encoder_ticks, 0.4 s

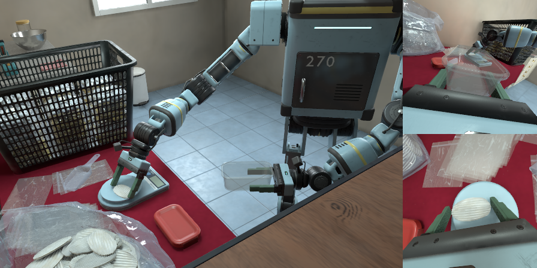R joints 17 45 6 65 -144 44 12, 460 -692 55, 55 -33 -76, -50 -86 1, 90. L joints 59 -7 -103 48 -143 -33 20, 412 -251 109, 17 -99 0, -99 -17 0, 76. Torso joints 506. Camera 1280 -194 782, -84 -21 -50, -22 98 -5
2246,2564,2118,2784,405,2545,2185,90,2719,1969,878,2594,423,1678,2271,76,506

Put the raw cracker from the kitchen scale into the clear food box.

2208,2591,2139,2874,419,2605,2214,88,2719,1971,879,2596,424,1678,2270,66,506
